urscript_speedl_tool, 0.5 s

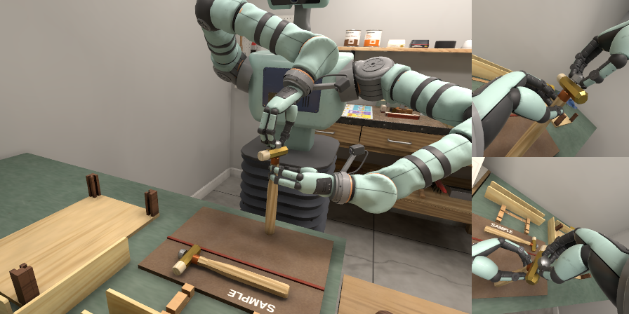R 88 169 552, -5 100 -2, -82 -5 -58, 14, tips 13 25 104, 20 53 105, 5 52 105. L 94 230 547, -76 0 65, 64 12 76, 10, tips 15 -29 104, 19 -53 105, 5 -51 106. Base. Camera 1260, 1 35 94, 100 -3 0

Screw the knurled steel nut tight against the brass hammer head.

speedl(in_tool([0.001, -0.002, -0.002, 0.00, 0.03, -0.49]), a=5) # right
rq_move(203) # right
set_thumb([-0.004, -0.015, 0.004]) # right
set_index([0.001, 0.011, 0.002]) # right
set_middle([-0.001, 0.007, 0.002]) # right
speedl(in_tool([0.000, 0.000, -0.001, 0.00, 0.00, 0.00]), a=5) # left
rq_move(255) # left
set_thumb([0.000, 0.000, 0.000]) # left
set_index([0.000, 0.000, 0.000]) # left
set_middle([0.000, 0.000, 0.000]) # left
set_base([0.000, 0.000, 0.000])
